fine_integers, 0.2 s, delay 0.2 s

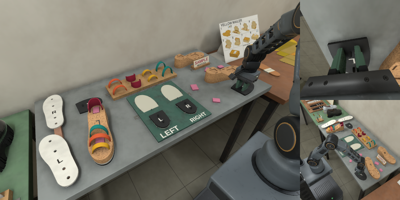R 377 -313 22, 0 -1 -100, 100 -2 0, 24. Base. Camera 91 467 555, 63 -42 -66, -59 -81 -5
37732,-31336,2234,22435,21930,-82,2356,0,0,0

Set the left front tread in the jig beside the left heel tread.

37712,-31300,2189,22411,21902,-114,0,0,0,0
